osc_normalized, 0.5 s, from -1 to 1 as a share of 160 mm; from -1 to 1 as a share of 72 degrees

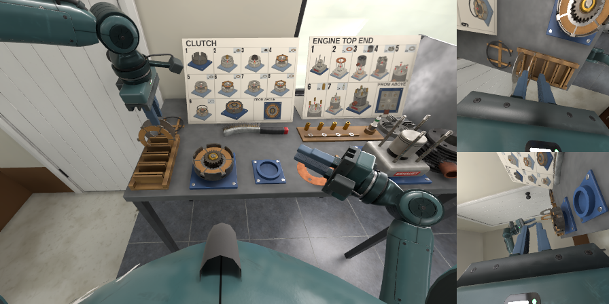R 390 -182 136, 65 76 1, 0 1 -100, 16. L 515 179 161, 20 0 -98, -98 0 -20, 20. Base. Camera 110 -2 435, 70 -2 -72, -3 -100 0

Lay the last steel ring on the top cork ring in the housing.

[0.000, 0.000, 0.000, 0.000, 0.000, 0.000, 0.71, 0.338, 0.187, -0.091, -0.004, 0.149, -0.004, 0.63, 0.000, 0.000, 0.000]
